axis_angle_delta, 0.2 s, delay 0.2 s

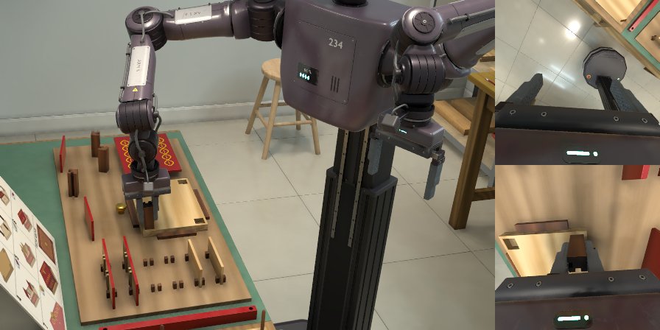R 419 -269 67, -9 -3 -100, 86 -51 -6, 23. L 361 363 425, 0 0 -100, 0 -100 0, 110. Base. Camera 1466 938 1103, -66 -57 -48, -67 74 6

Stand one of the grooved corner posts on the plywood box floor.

right position: -0.4 -0.1 -1.0; rotation: 0.29 -0.96 0.01 5.1; gripper: 0.0
left position: 0.0 0.0 0.0
base: 0.0 0.0 0.0
